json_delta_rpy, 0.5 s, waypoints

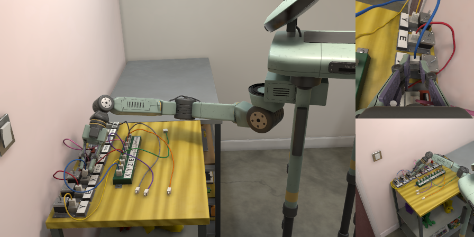R 824 324 62, -3 74 -67, 92 28 27, 19. Base. Camera 126 1280 754, 30 -86 -42, -95 -31 -5

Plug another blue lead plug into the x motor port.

{"arm": {"position": {"x": -1.0, "y": 1.0, "z": 0.1}, "grip": 0.00}, "base": {"forward": -0.1, "left": 0.0, "turn_left": 0.0}}
